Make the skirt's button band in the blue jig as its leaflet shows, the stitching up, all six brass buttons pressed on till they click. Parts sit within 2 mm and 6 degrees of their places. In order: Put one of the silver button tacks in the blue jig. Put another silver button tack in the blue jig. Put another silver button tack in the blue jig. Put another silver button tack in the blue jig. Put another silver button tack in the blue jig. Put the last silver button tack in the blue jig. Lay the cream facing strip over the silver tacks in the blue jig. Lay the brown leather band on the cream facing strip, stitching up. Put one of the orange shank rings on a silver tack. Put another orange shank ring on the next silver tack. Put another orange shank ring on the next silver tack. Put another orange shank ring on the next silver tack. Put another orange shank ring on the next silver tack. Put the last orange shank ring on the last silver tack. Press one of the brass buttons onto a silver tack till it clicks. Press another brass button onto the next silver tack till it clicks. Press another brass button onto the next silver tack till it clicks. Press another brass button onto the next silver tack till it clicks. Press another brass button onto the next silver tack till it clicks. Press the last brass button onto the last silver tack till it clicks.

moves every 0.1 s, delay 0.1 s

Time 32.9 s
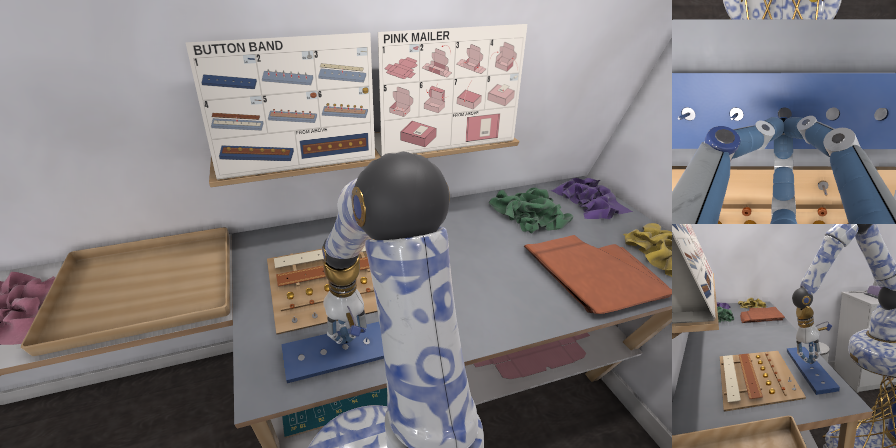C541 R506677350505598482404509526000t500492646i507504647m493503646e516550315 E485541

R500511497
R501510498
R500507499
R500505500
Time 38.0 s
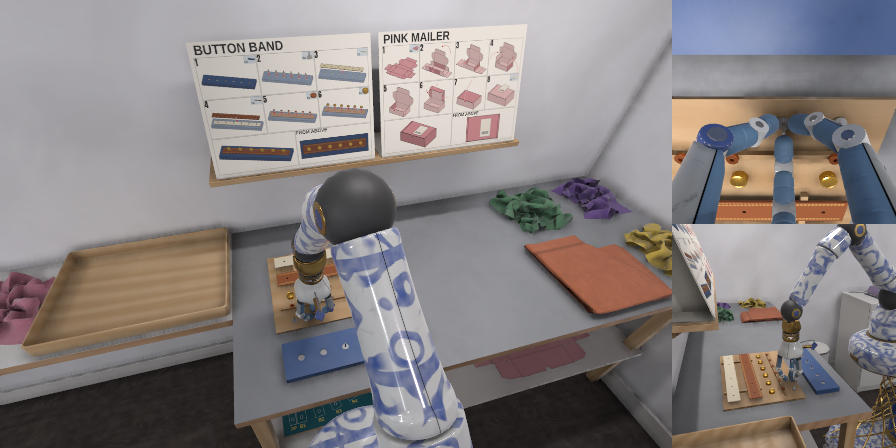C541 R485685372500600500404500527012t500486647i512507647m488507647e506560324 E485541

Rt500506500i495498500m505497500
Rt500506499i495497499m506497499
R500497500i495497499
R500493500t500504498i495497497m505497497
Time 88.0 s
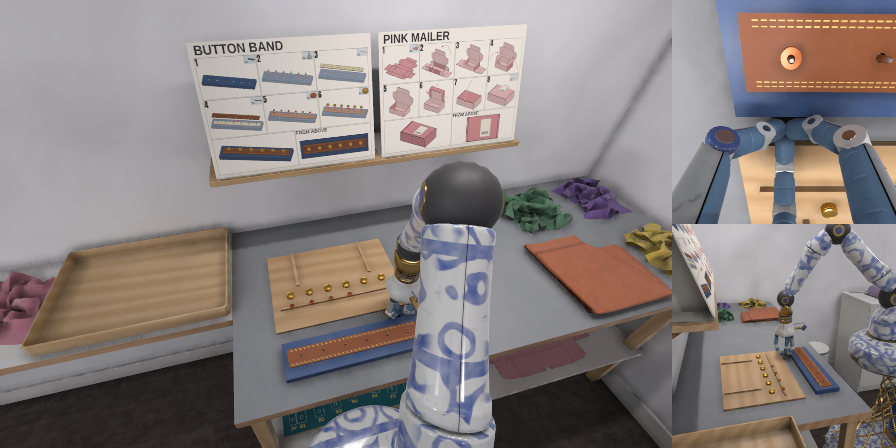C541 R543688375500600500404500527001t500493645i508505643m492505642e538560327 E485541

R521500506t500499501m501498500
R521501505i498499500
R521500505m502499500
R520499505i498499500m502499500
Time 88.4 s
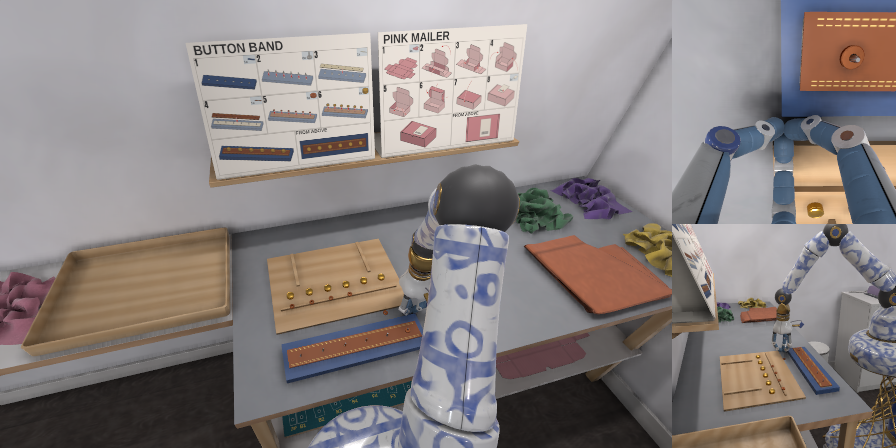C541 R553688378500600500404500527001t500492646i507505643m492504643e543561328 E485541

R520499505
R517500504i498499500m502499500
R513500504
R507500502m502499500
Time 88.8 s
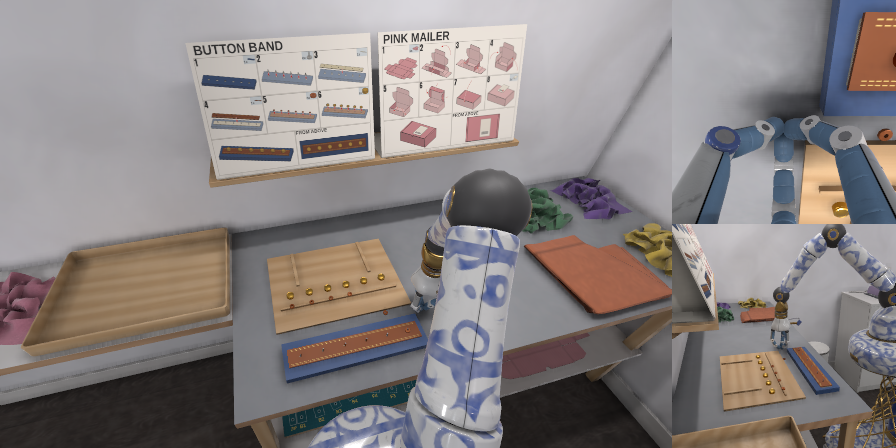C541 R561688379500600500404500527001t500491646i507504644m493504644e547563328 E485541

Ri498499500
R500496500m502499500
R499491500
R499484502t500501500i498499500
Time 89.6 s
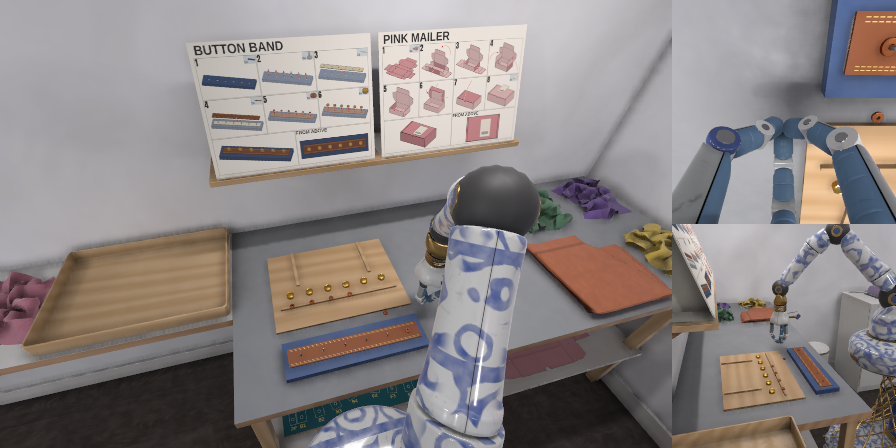C541 R562680381500600500404500527001t500491647i507504645m493503645e547560326 E485541

hold
R498500500i500500501m500501501
R490500498i500500501
R479500494
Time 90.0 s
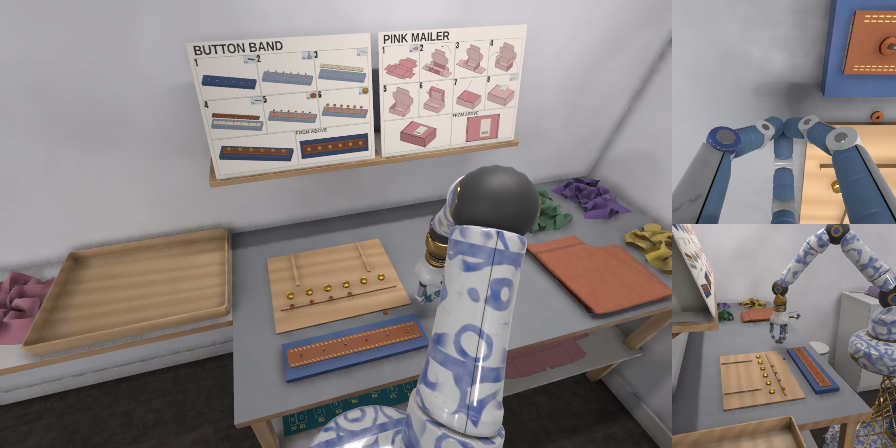C541 R561680381500600500404500527002t500491647i507504646m492504646e547560325 E485541

R467499491m501500500
R458500489
R454502488
R456505488
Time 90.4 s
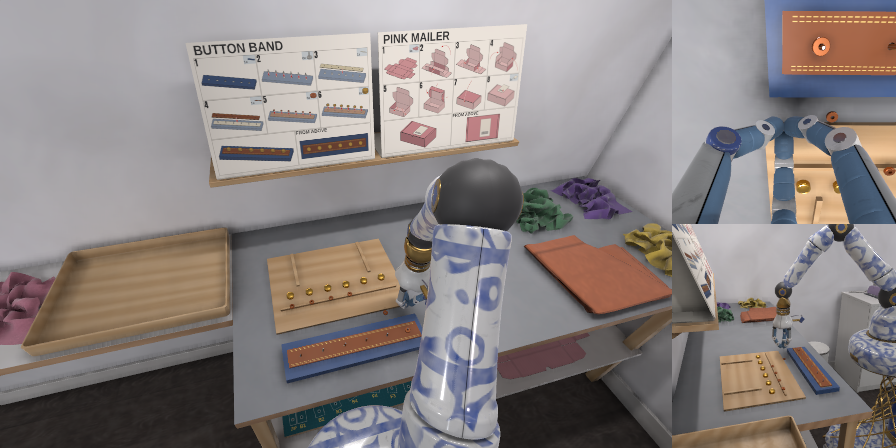C541 R549680378500600500404500527002t500491647i508504647m492504647e541557324 E485541

R468511491
R483517495
R495515499
R499509499
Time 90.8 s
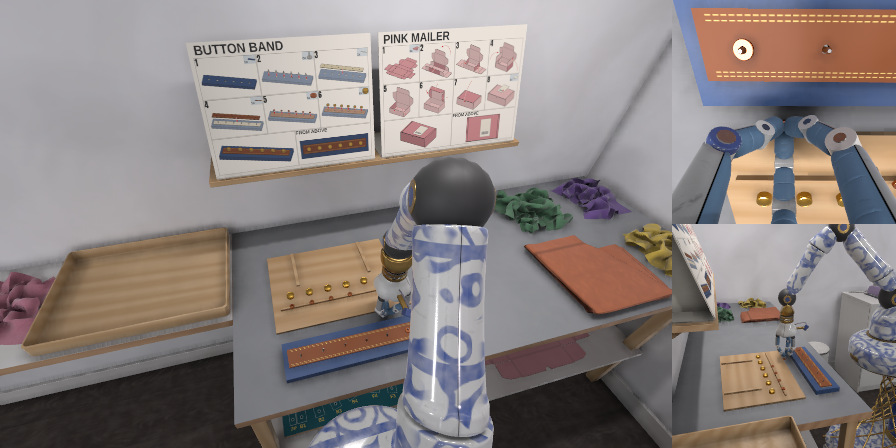C541 R535686374500600500404500527002t500491647i508504647m493504647e534557325 E485541

R500504500
R500504500
hold
Rm500500501
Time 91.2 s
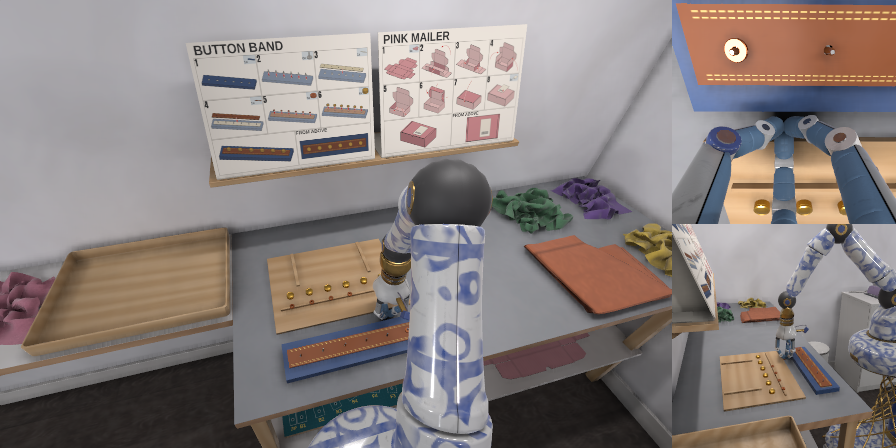C541 R535688374500600500404500527001t500491647i508504647m493504646e534559327 E485541

hold
Rm499500502
Rm499500502
R500502498
R501502497m498501502
R502503497m497501502
R502503497m497501501
R503503498
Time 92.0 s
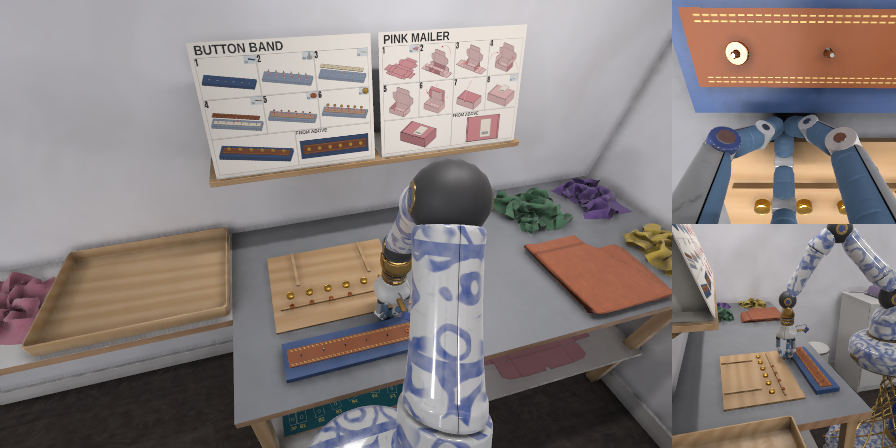C541 R535687374500600501404500527001t500491647i508504647m494504647e534558327 E485541

R505503499m496501500
R509503501
R511502502e502503503
R512502503m495500502
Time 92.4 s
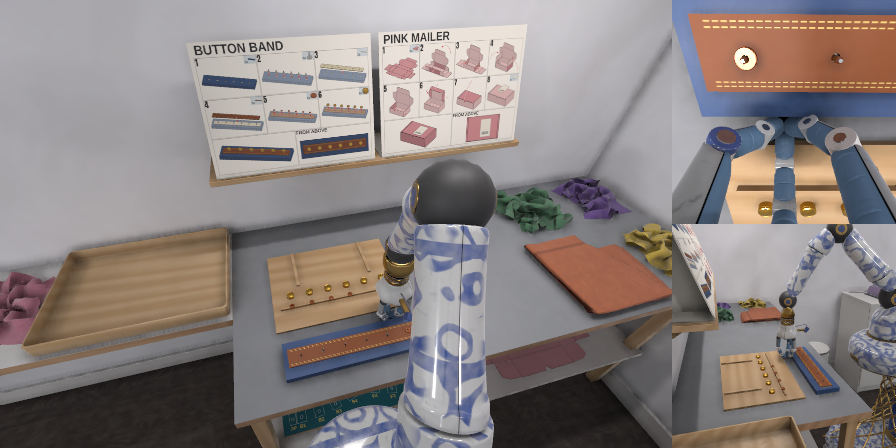C541 R537688374500600500404500527001t500491647i508504647m493505646e535559327 E485541

R512501503m496499503
Rm497497503
Rm501499501
R501500500m503499500
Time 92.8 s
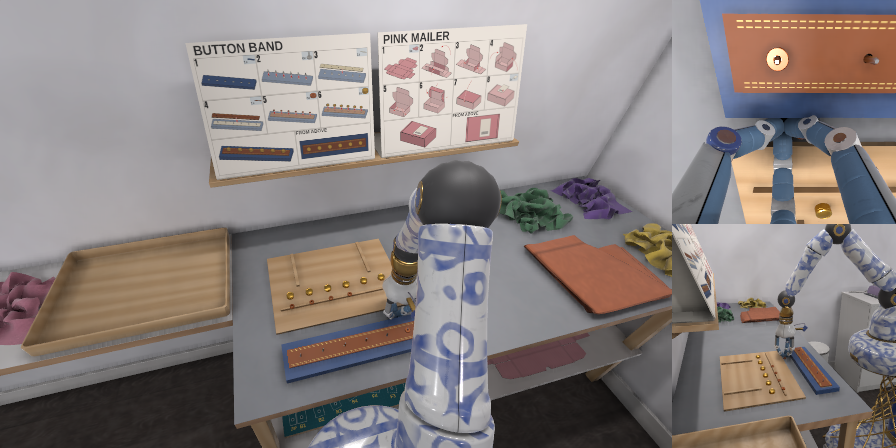C541 R541688374500600500404500527003t500491647i508504647m490504647e537559327 E485541

Rm506501498
Rm507501497
R502500500m505501497
R505500501m501500499
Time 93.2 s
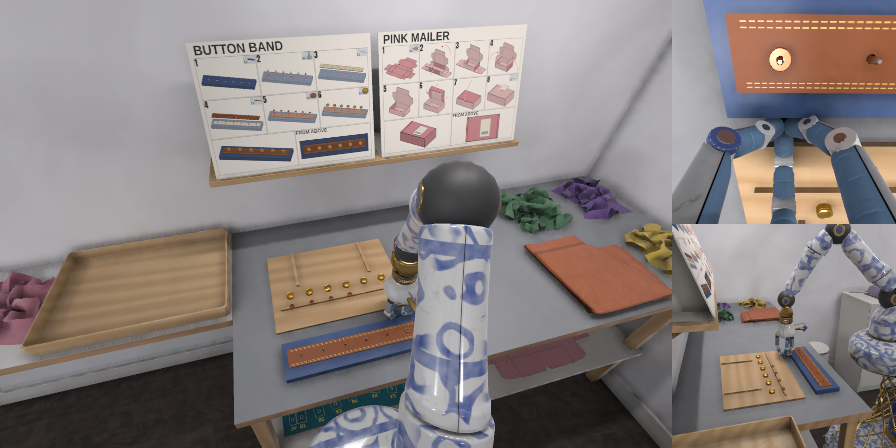C541 R541688374500600500404500527001t500491647i508504647m493504647e537559327 E485541

R509500502i498499499m499499499
R511500503i497498499m499499500
R512500503
R511500503i498498499
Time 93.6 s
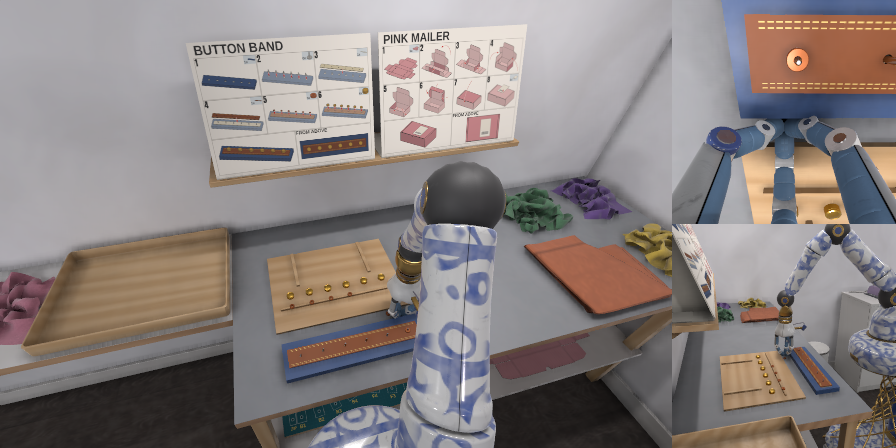C541 R545688375500600500404500527001t500491647i507504647m493505647e539560328 E485541

R507500502i499499500
Ri500500499
hold
hold
R493495498
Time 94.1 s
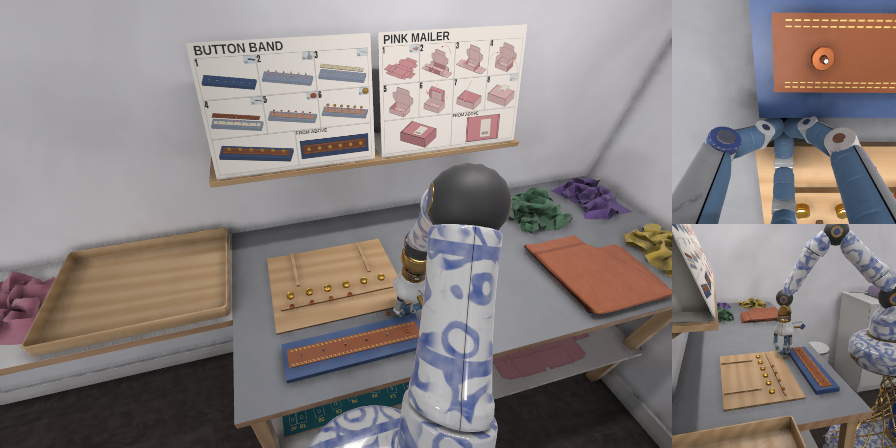C541 R548688376500600500404500527001t500491647i507504647m492504647e540561328 E485541

R485491496i499500500
R473492493
R465497491
R470504492
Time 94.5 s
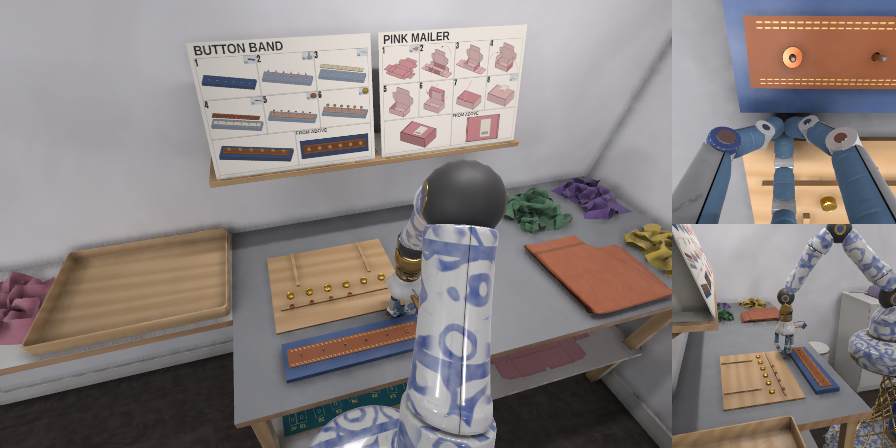C541 R541686375500600500404500527002t500491647i507505647m492504647e537558326 E485541

R480507495
R491506498
R498503500
R505501501
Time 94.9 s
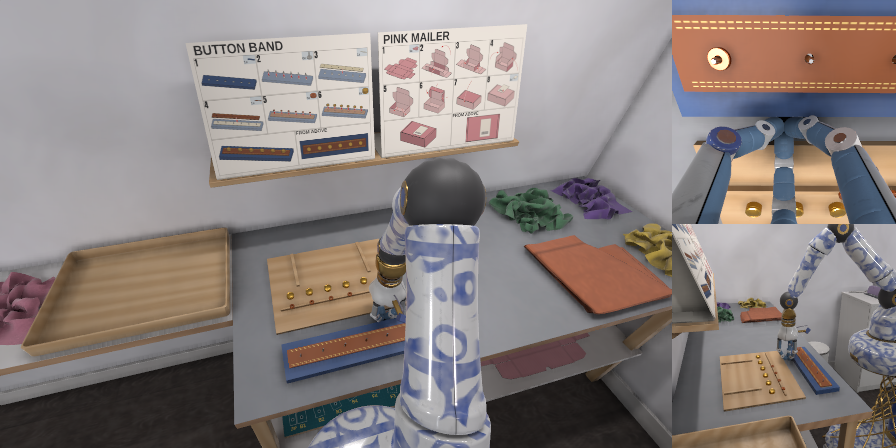C541 R532688372500600500404500527002t500491647i507505647m492505647e531558326 E485541

R511500502
R516500504
R519500505
R520500505
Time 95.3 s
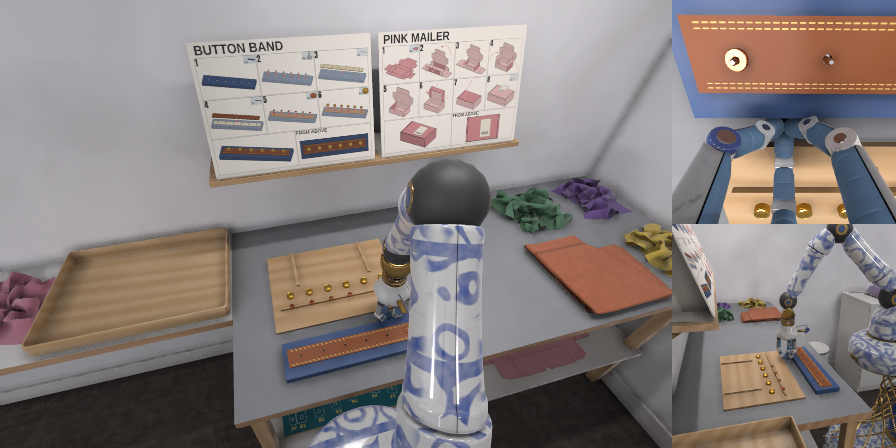C541 R536688373500600500404500527002t500491647i507505647m492505647e534559327 E485541

R520500505
R520500505
R521500505
R520500505i500499500
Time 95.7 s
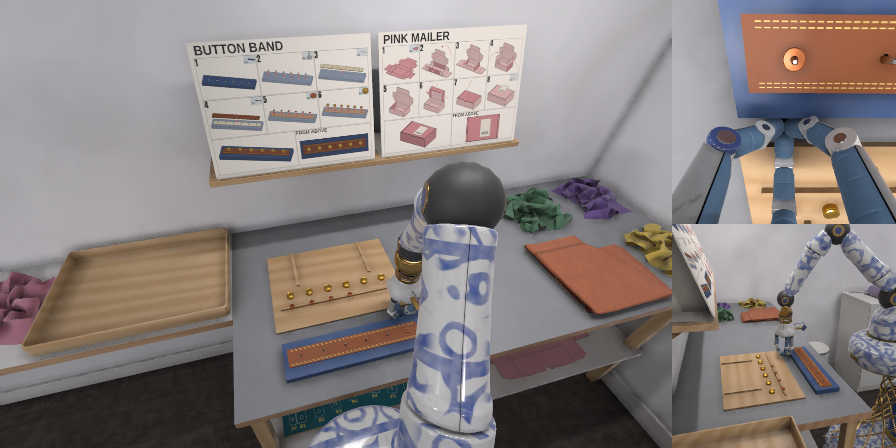C541 R545688375500600500404500527002t500491647i507505647m492505647e539560327 E485541

R519500505
R520500505
R520500505
R516500504
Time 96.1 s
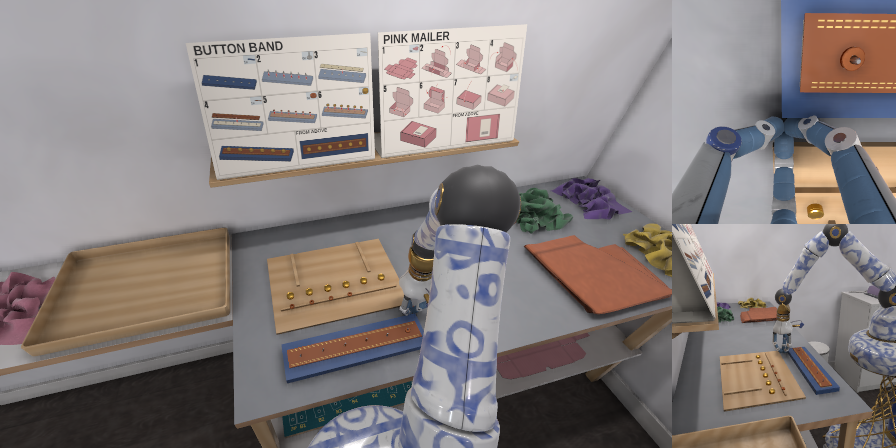C541 R553688377500600500404500527002t500491647i508504647m492505647e544562328 E485541

R512500503
R506498501i499499500
R502496501
R500492501
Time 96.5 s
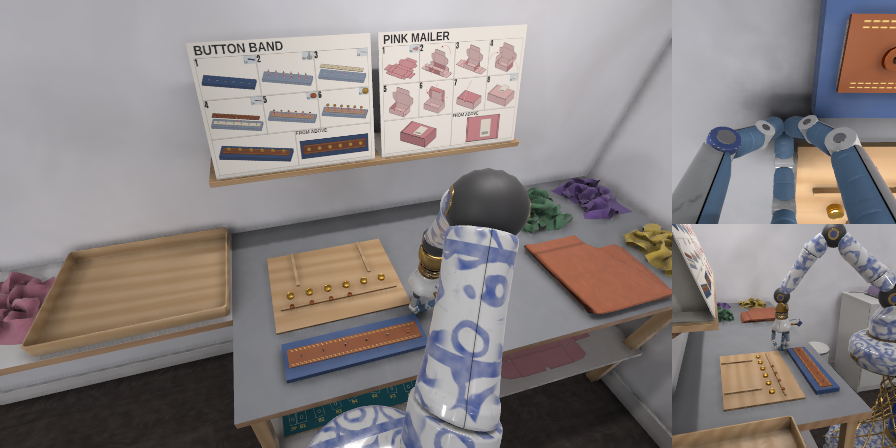C541 R558688379500600500404500527002t500491647i508504647m492505647e547563328 E485541

R501488502
R505484504
R507483506
R505489504
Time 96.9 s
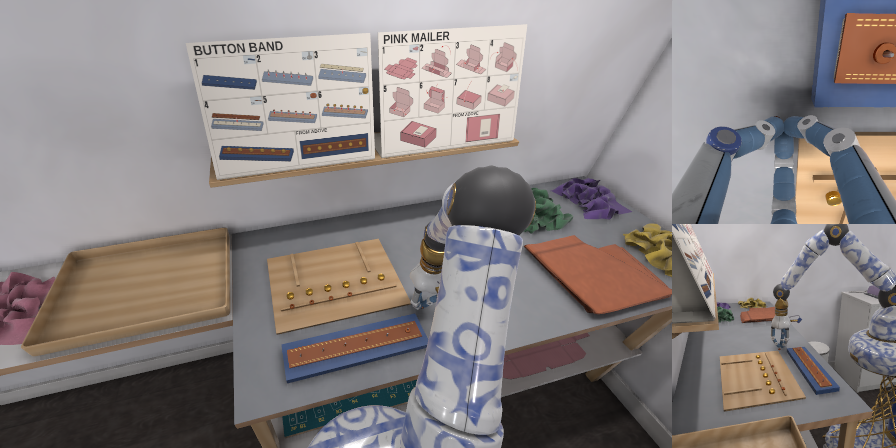C541 R559683380500600500404500527001t500491647i507504647m492504647e547560326 E485541

R502495502
hold
hold
R500505500t500489500i504502493m497502493
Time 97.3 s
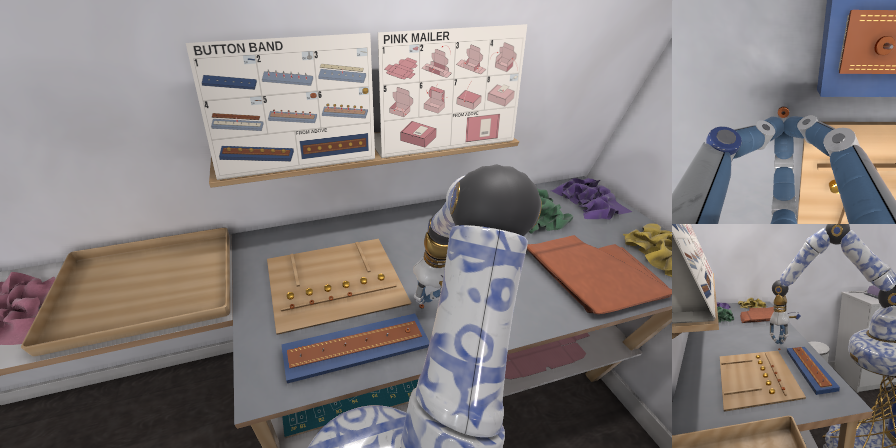C541 R561680381500600500404500527001t500491647i507504647m492504647e547560325 E485541

R500511501t500475495i508505486m492504486
R500513501t500478490i508505487
R500512501t500486486m493504492
Rt500497490
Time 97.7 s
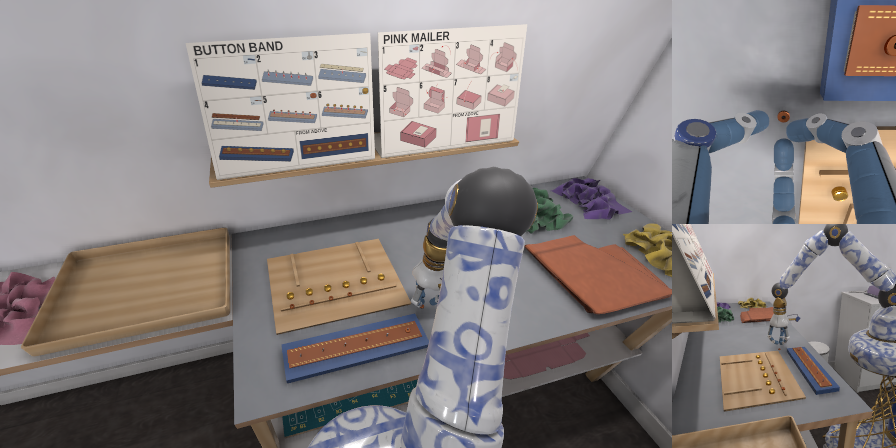C541 R561684381500600500404500527021t500472643i512507635m488506635e548562327 E485541

R500502500t500503495i502501499
Rt500505498
Rt500507499
Rt500507500
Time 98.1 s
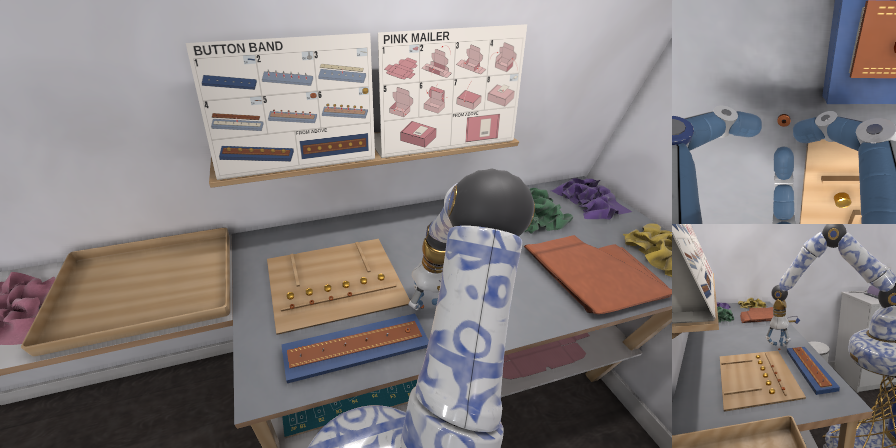C541 R561686381500600500404500527027t500472633i515509633m485509633e548563328 E485541

Rt500507500
R500503500t500503500
R500508499t500503499i496498498m504498498
R500512499t500502500i500500501m500501500
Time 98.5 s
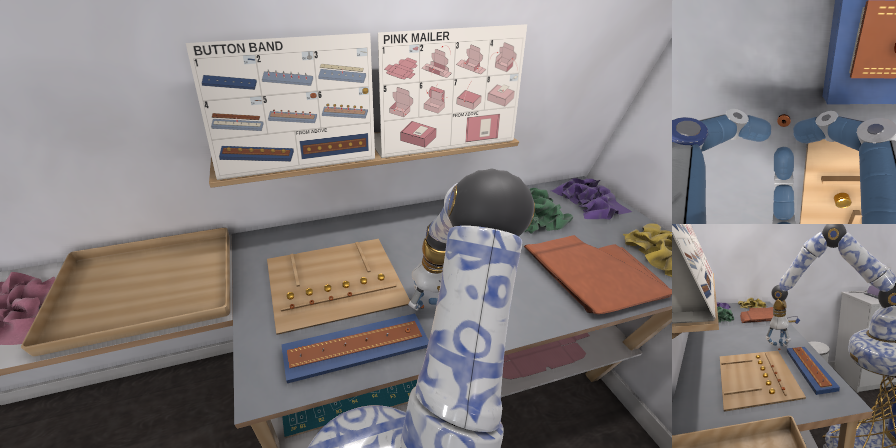C541 R561686381500600500404500527022t500479633i516509633m484509633e548563328 E485541

R501512500t500502499i497498498m503498498
R500510500t500502501i502501501m498501501
R500506500t500501500
R500503500
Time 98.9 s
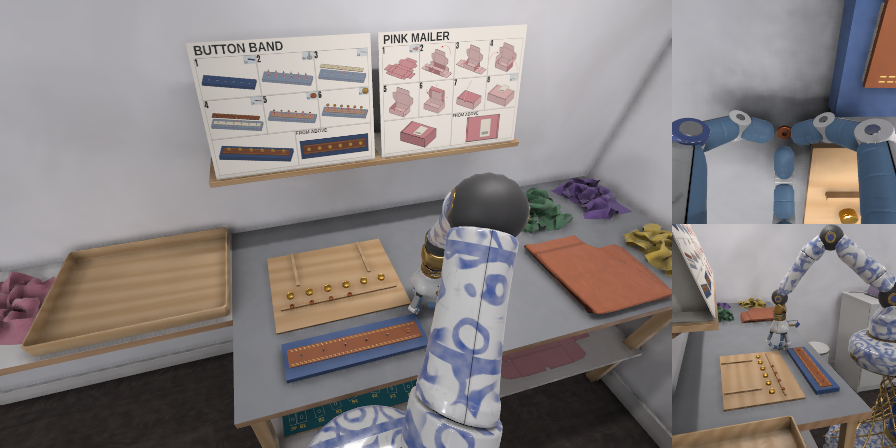C541 R561691381500600500404500527017t500482632i513508631m486508631e549566330 E485541

Ri504501502
hold
R500501499i504500502
Ri505500502
Rt500505500i498497501m504498500
Ri497497500
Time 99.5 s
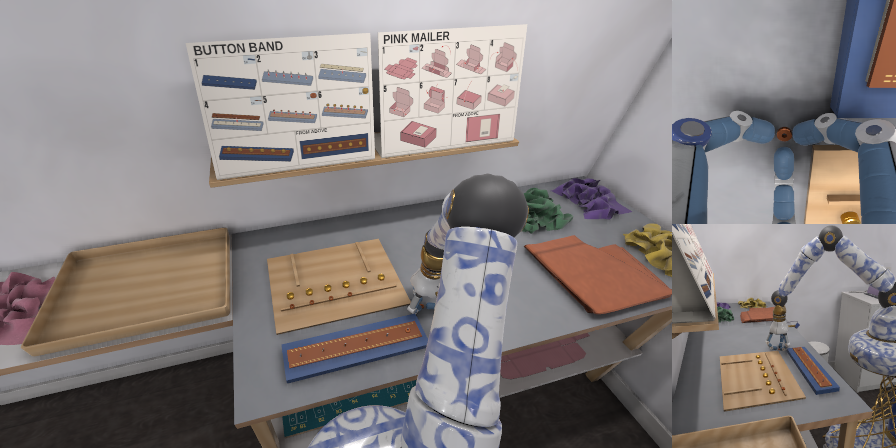C541 R561692381500600500404500528019t500482632i514509632m484509633e549566331 E485541

Rm504497500
Rt500504500i496496500m504497500
Rt500504500i497497500m504497500
Rt500504500i497497500m505498500
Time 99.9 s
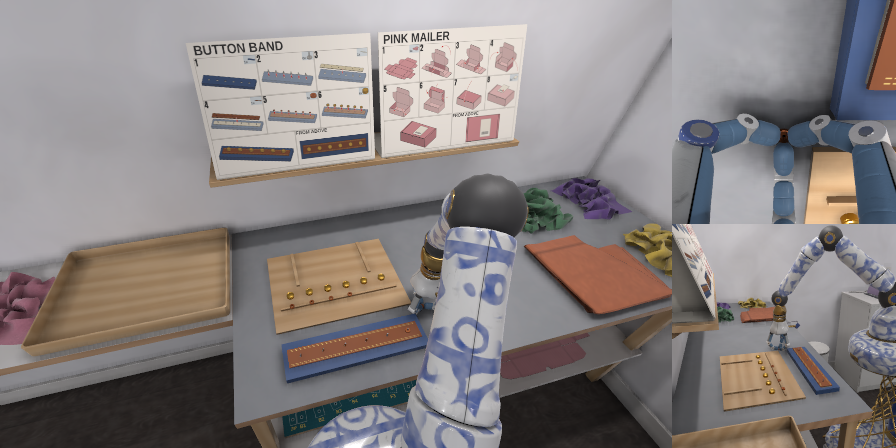C541 R561692381500600500404500528008t500488632i510506633m489506633e549566331 E485541

Rt500500499i499498498m502499498
Rt500502497i496497496m505498496
R500498500m505497495
R500494500t500502498i497498497m503499497
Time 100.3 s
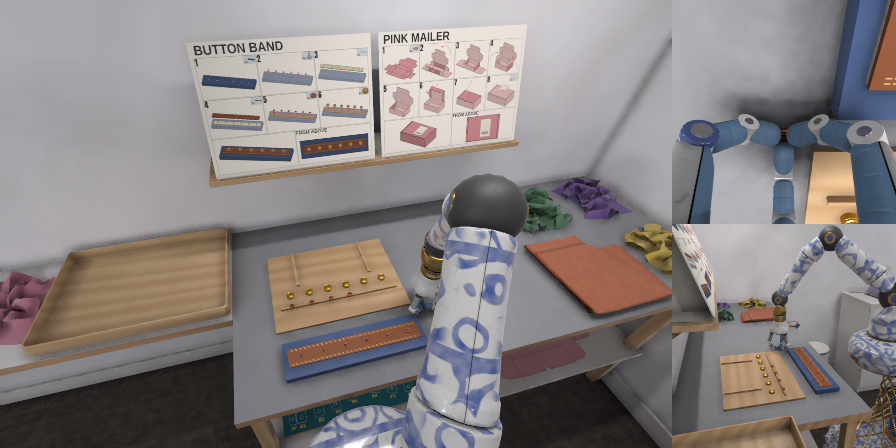C541 R561692381500600500404500527008t500488632i510506633m490505633e549566331 E485541

R498484499m503499498
R496472497i497498498
R487470488t500502499
R475479477
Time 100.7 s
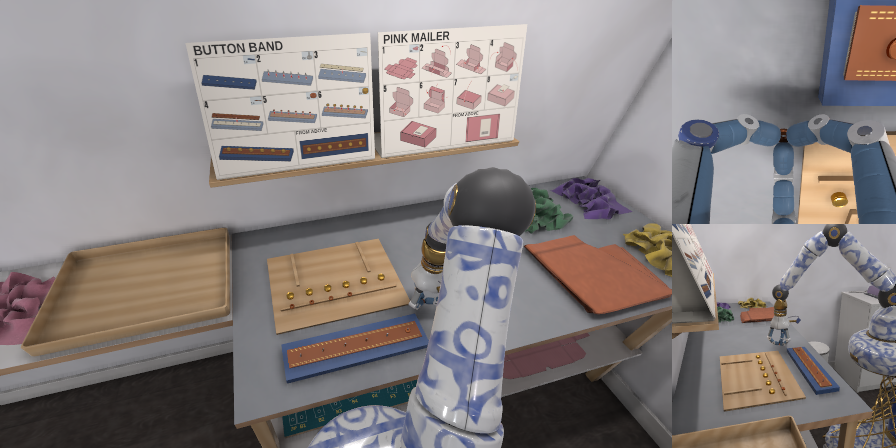C541 R560683380500600500404500527008t500488632i510506632m490506632e548562327 E485541

R466489469t500503499i496498498
R462495465t500503498i495498497m504498497
R462498465
R463500466
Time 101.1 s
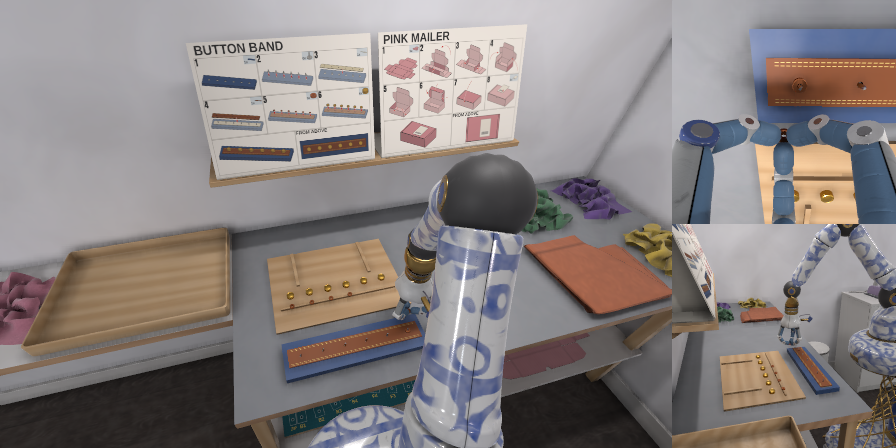C541 R545679367500600501404500527008t500488632i510506633m490506633e540552319 E485541

R469500472
R478500479
R487500488
R494500495t500502499i497498498m503498499
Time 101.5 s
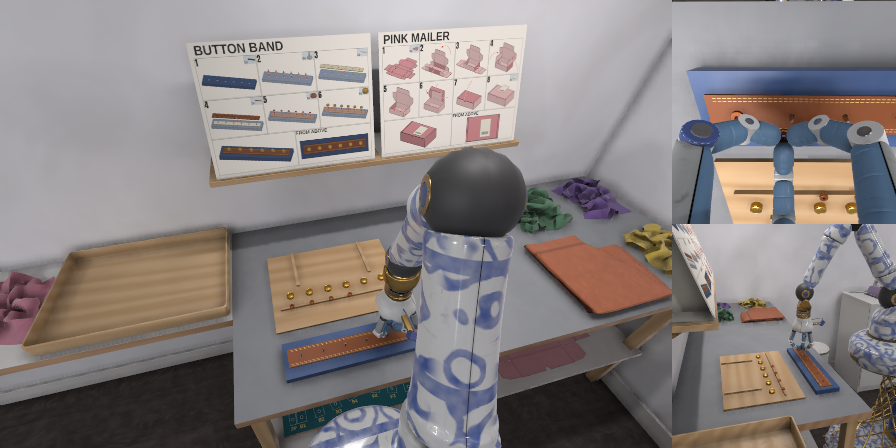C541 R534679356500600501404500527008t500488632i510506633m490506632e533548313 E485541

hold
hold
Rm503499498
R500502500
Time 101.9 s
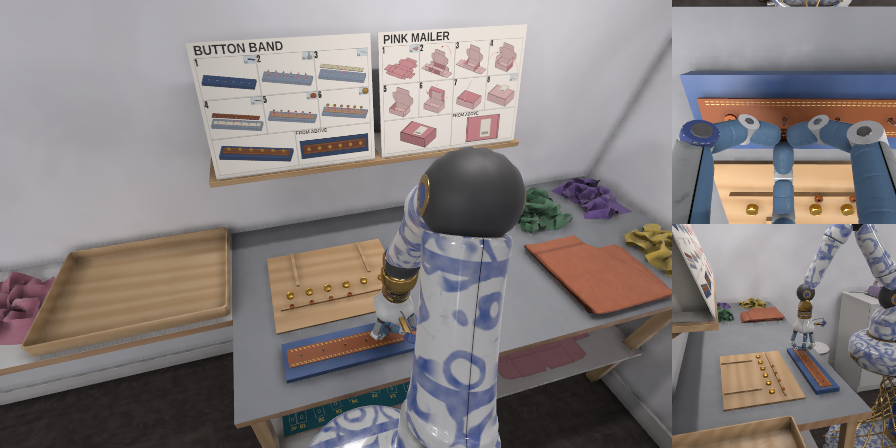C541 R533679356500600500404500527008t500488632i510506633m490505633e533547313 E485541

R500506499
R500507499
R500506500
R500505500
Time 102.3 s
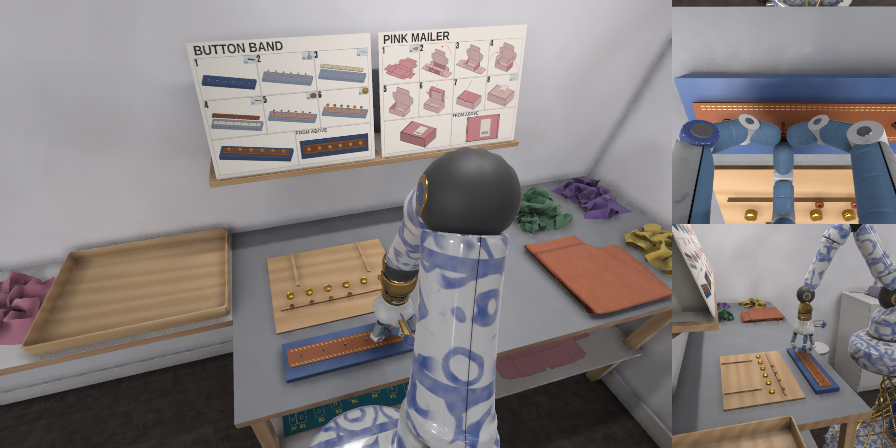C541 R533681355500600500404500527008t500488632i510506633m490506633e533548314 E485541

R500505500
R500505500
R500505500
R500505500
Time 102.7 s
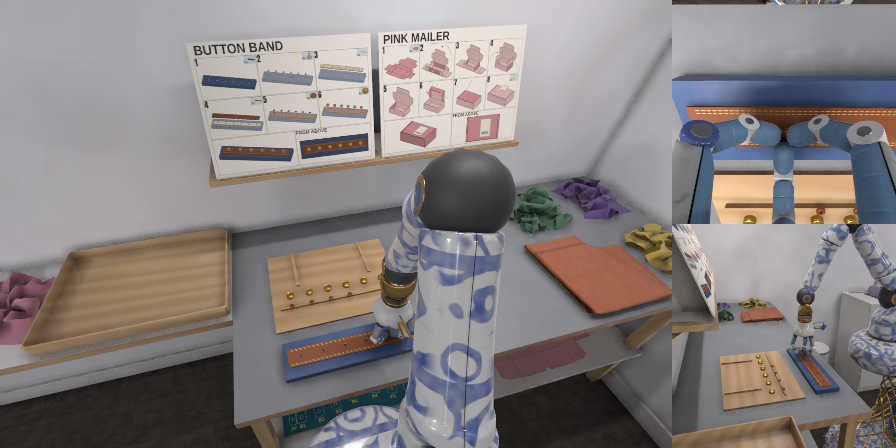C541 R533683355500600500404500527008t500488632i510506633m490506633e533550316 E485541

R500504500
R501503500
hold
R500500500
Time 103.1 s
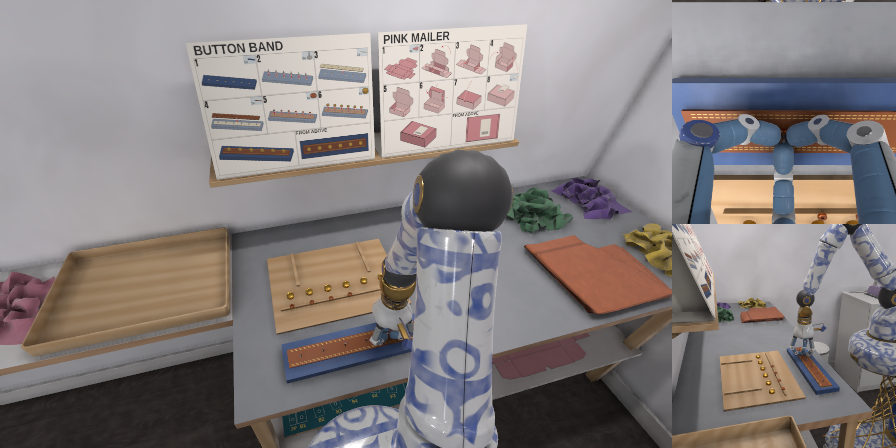C541 R533685355500600500404500527008t500488632i510506633m490506633e533551318 E485541

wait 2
Rt500501499i498499499m502499499
Rt500501500i499500500m501500500
Rt500499500i501501500m499501500
Rt500498500i502501500m498501500
